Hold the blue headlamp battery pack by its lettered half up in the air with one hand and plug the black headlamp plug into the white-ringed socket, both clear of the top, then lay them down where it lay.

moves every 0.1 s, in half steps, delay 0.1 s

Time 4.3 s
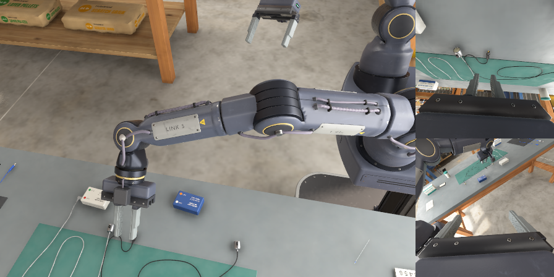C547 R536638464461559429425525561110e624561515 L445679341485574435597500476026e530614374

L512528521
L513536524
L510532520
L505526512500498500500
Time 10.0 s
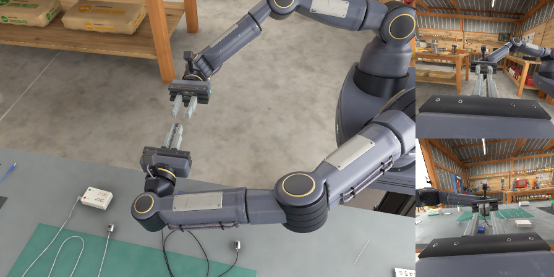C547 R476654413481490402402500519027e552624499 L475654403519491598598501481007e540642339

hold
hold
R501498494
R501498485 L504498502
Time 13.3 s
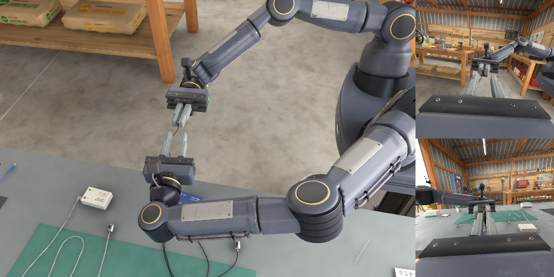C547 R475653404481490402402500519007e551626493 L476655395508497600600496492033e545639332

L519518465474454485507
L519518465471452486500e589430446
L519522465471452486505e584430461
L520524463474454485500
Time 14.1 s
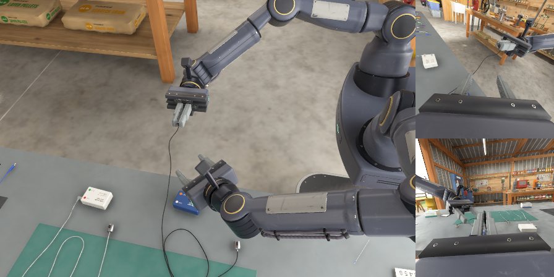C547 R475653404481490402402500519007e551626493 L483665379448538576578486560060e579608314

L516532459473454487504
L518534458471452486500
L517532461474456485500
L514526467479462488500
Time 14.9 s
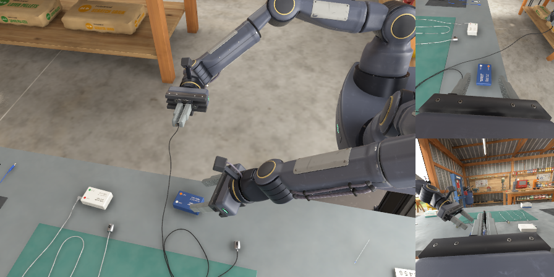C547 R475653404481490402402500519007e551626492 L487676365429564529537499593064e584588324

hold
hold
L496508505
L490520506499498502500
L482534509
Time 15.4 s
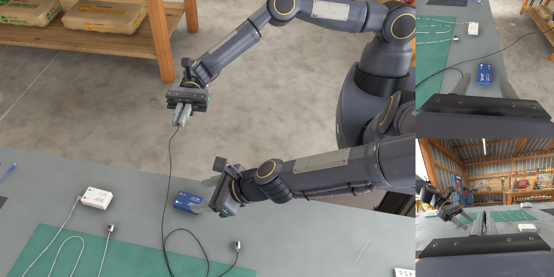C547 R475653404481490402402500519007e551626492 L487677365429565528537500593064e583589324

L480540508499498502500
L486538506500498500500
L494532504
L499520502
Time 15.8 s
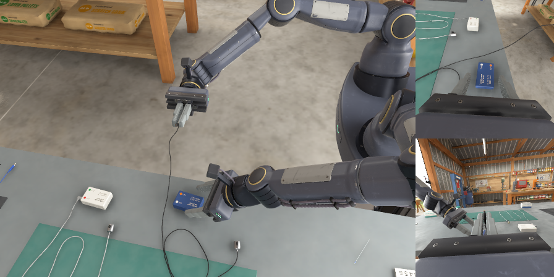C547 R475653404481490402402500519007e551626492 L483685367428564527535500594064e578598320

L502512501
hold
hold
hold
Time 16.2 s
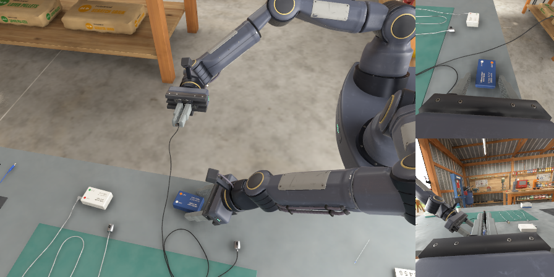C547 R475653404481490402402500519007e551626493 L482689367428564527535500594064e576602319

L502498501500500500460
L502498501500500500460
L504498502500500500460
L503498504
hold
L502498501499500502460
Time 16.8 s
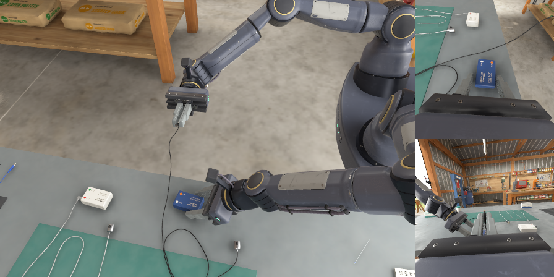C547 R475653404481490402402500519007e551626492 L482689367428564527535500594046e576602319

L502498501499498502490
L502498501500498500490
L502498501500500500490
hold
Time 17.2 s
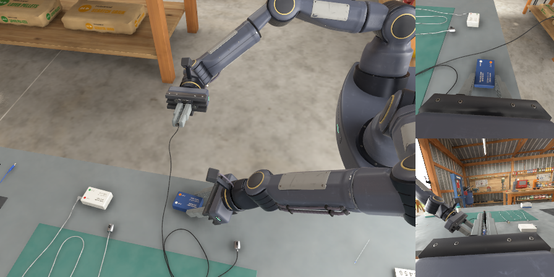C547 R475653404481490402402500519007e551626492 L482689367428564526534500594044e576602318

hold
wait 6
R503494490505500509500 L504486500
R502490479509502518500 L506472501501502498500
R502486465515504528500 L511454505505514494500
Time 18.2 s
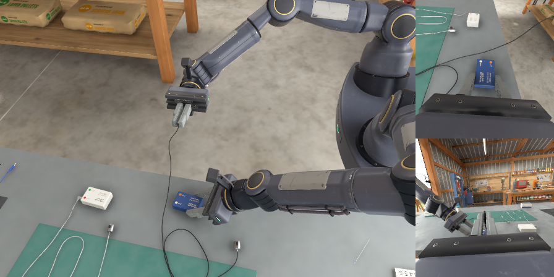C547 R475653403481491402402497519007e551626492 L483688367428564526535500594044e577601319

R501486458521506535500 L512446512509526491500
R500484451522506537500 L512452517513536486500
R499484453523506536500 L511468519518540482500e477476533
R499484453522508537500 L509476518519544480500e471504515
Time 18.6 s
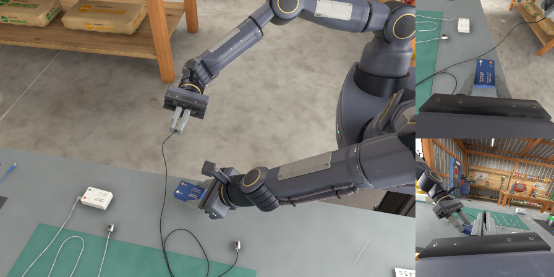C547 R475650394479499402406472521007e551622486 L485679369438567542550492586044e577587328

R500482451522508537500 L513482520519544480500e464520505
R500482451522506537500 L514480522520544483500
R499482453524506538500 L513478520520546483500
R499486453523508536500 L512478517518544482500
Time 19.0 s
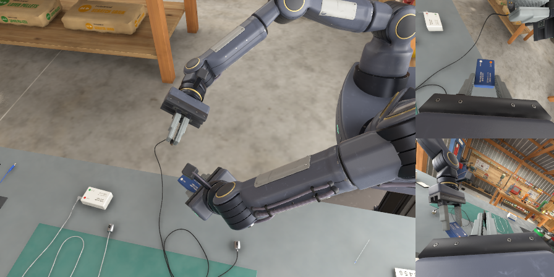C547 R474647383473509404419444518007e553616479 L486675372465566567571472564044e571590330

R501486449521506535500 L512478517518542482500
R505494458514504525500 L504476515514534485500
R509502469508504515500 L494478513510524489500
R508502484 L493482510504512495500
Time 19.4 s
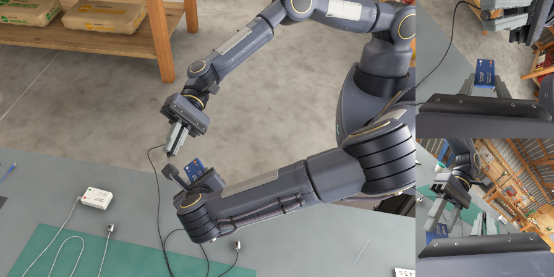C547 R473645373466516407435425511007e554614472 L488670375496559580582456537044e560599331

R505502494 L497490505
hold
L501496503
hold
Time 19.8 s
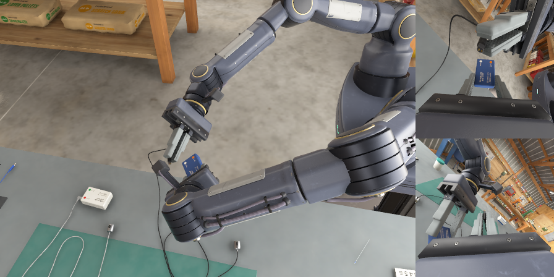C547 R474646370465516408437423511007e554614470 L486668376501558582583454531044e557602332

hold
R497496523502498501500 L502498501501502503500
R491496547504496500500 L502496501499502506500
R486502573506494501500 L500494500497502510500
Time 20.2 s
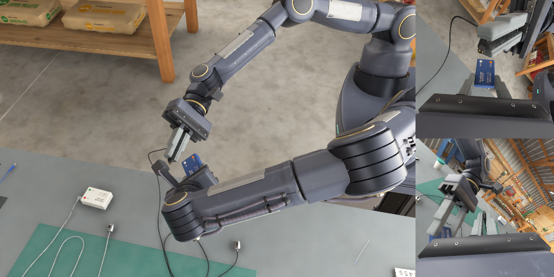C547 R473646372465516408437423510007e554614471 L486668376501558582583454531044e557602332

R490512589510492503500 L498492499496504513500
R496530594513492502500 L496492498494504517500
R507546581515490501500 L496490498495504520500
R517564555518488500500 L497490496493506523500
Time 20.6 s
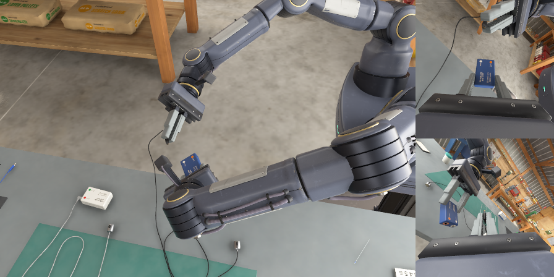C547 R471649389469522407438422502007e554612480 L485667376498560580588463530044e558600332

R523576531521488502500e497510496 L495488496492508525500
R521560502520492501500 L495490496494506522500
R517536484515494501500 L497492496494504517500
R511516483 L500494500497502510500
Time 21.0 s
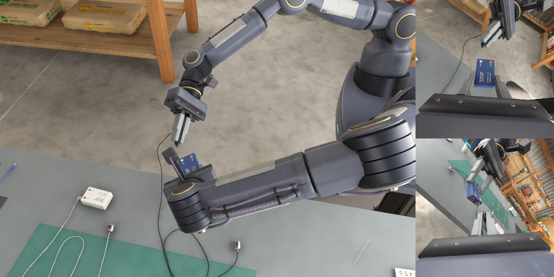C547 R474663396477535409438422486007e554613481 L484666375491563577594480527044e561597331

R507504490
R504498495500500500500
hold
hold
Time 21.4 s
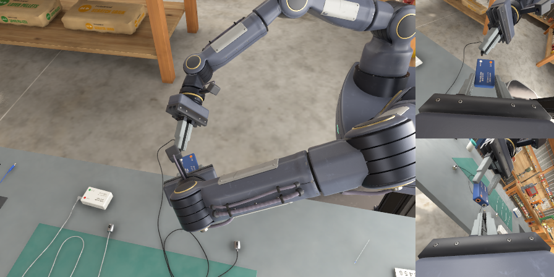C547 R475666393478538410439423482007e554613478 L483665375489563576595484527044e562596331

hold
R503498499
R504498495
R506498492
R507498490
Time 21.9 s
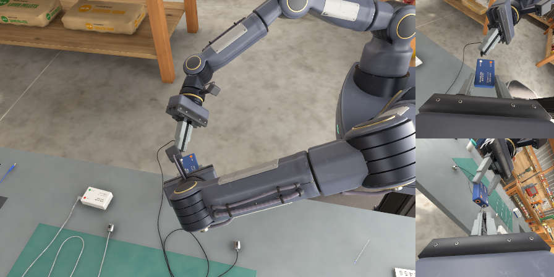C547 R475666392478538410439423482007e554613478 L483665375489563577595484527044e562596331

R505498489
R504498491
R506498492
R506498492
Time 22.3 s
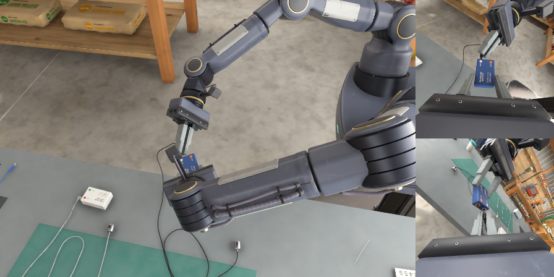C547 R476666390478538410439423482007e554613477 L483665375489563577595484527044e562596331

R507498490
R508498488
R508498488
R509496487
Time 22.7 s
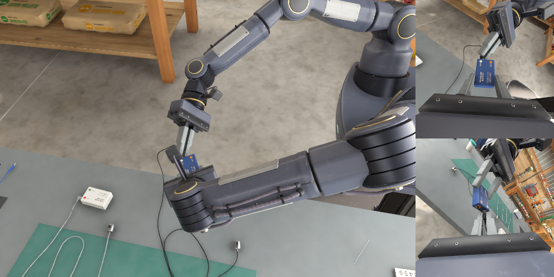C547 R476666388477538410439423482007e554613476 L483665374489564576595484527044e562596331

R510496485
R511496483
R511498483
R511498481
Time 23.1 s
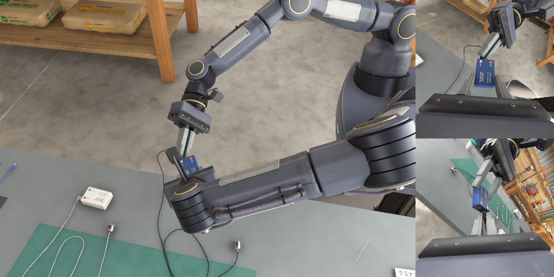C547 R477666387477539411439423482007e554613475 L483665373489564576595484527044e562596331

R511496483
R509496487
hold
hold
R509496495
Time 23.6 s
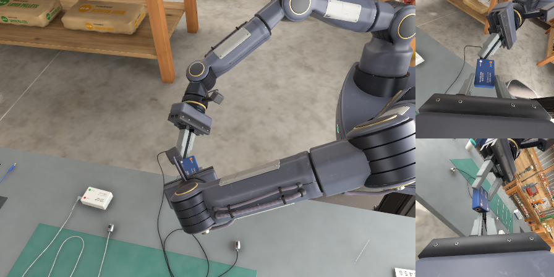C547 R477666386477539411439423482007e554613474 L483665373489564576595484528044e563596331

R505496503
R503498508
R502498510
R503498508
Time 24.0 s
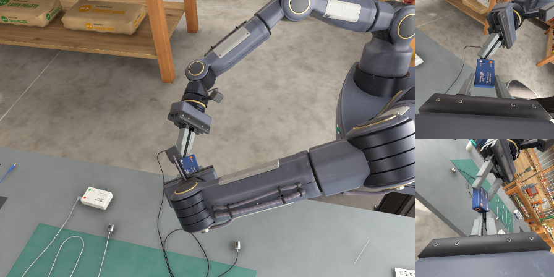C547 R477666387477538410439423482007e554613475 L483665374489564576595484527044e562596331

hold
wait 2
R502498505
R501498507
hold
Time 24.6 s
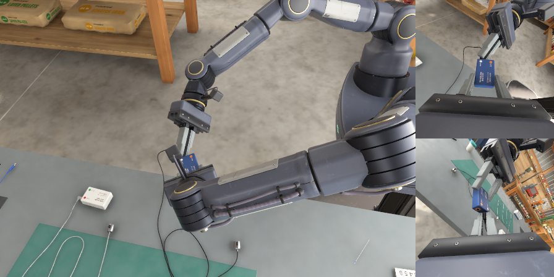C547 R477666388478538410439423482007e554613475 L483665375489563577595484526044e562596331

hold
R500498504500500500519
hold
hold
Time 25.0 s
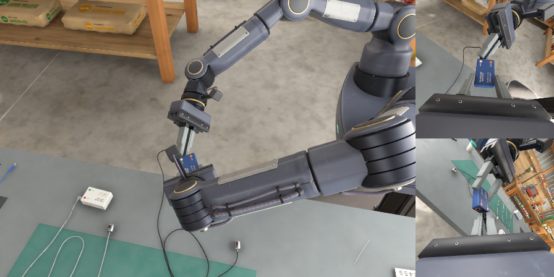C547 R477666388478538410439423482007e554614475 L483665375489563577595484526044e562596331

hold
hold
hold
R505496504
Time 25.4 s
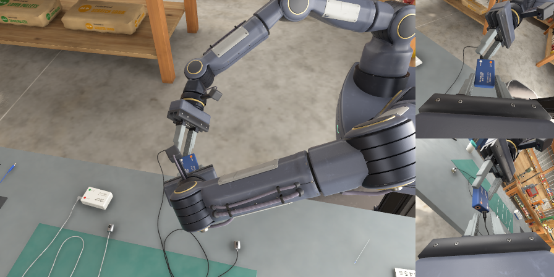C547 R476666388478538410439423482026e554614475 L483665375489563577595484527044e562596331

R505492518
R507488537500502500504
R511482559499508493500
R514474571498514486506 L502498501499498502500
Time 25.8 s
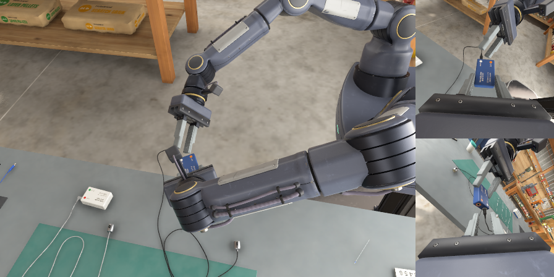C547 R477664393477538410438423483026e554611479 L483665375489563577595484527044e562596331

R517474566497526474500 L503504499497488501500
R520482550495536464506 L500510496496474503500
R521486539495540460500 L501518489495458506500
R520486537495542460500 L500524487494446508500e548466492
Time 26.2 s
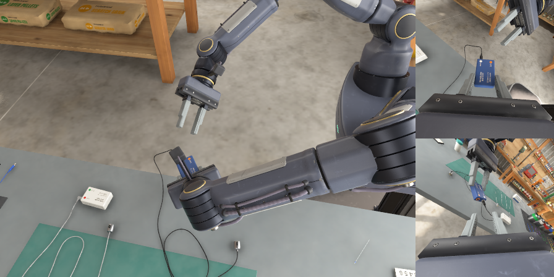C547 R480660406467541415421438500034e559599489 L483667374478565573591486539044e565594331

R521486535495542460500 L499526484493440510500e547470494
R520488537494542457503 L500528482491440509500e539476497
R521488535493542459500 L500528482492440507500e529486494
R521488535495542460500 L501530480492440507500
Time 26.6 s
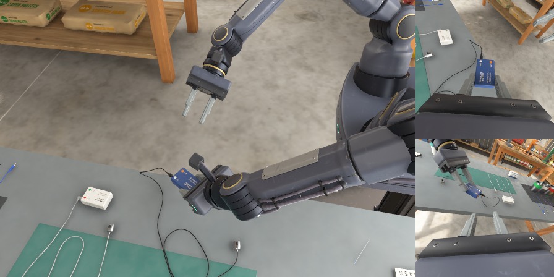C547 R484658413456550425411465529037e567587490 L482673370447566553567494574044e575587330

R521488535495542460500 L503540481492446507500
R522488533495540460503 L506550483495456506500
R518492527496532467500 L504550491496474503500
R514492520496524476500 L502542496
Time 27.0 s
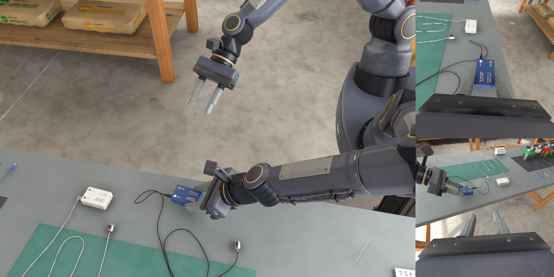C547 R488656420452560436416490553040e576577483 L483682367430565529538500592044e578593324

R509496513498514486500 L500528500
L502512501
hold
hold
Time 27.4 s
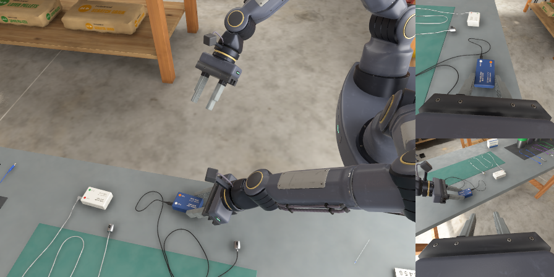C547 R490655422452564440422500563040e580574478 L483689366429565526535501594044e576600319

L502498501
hold
L502498501500500500522
hold
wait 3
